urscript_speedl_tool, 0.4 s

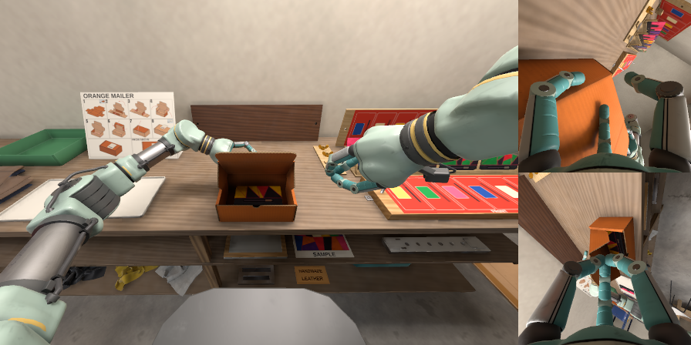R 160 217 283, -26 76 60, -71 27 -65, 0, tips 0 -6 148, 7 4 147, -6 4 148. L -21 345 495, 88 47 0, 23 -45 86, 66, tips 0 41 146, 35 -21 147, -35 -21 147. Base. Head 0 37. Camera 451, 0 61 79, 100 0 0

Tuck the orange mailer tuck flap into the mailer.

speedl(in_tool([-0.202, 0.084, 0.027, 0.37, 0.10, 0.18]), a=5) # right
rq_move(254) # right
set_thumb([0.000, 0.000, 0.000]) # right
set_index([-0.003, -0.003, -0.002]) # right
set_middle([0.003, -0.002, -0.001]) # right
speedl(in_tool([0.001, 0.000, -0.002, 0.00, 0.00, 0.00]), a=5) # left
rq_move(136) # left
set_thumb([0.000, 0.000, 0.000]) # left
set_index([0.000, 0.000, 0.000]) # left
set_middle([0.000, 0.000, 0.000]) # left
set_base([0.000, 0.000, 0.000])
set_head([0.00, 0.00])
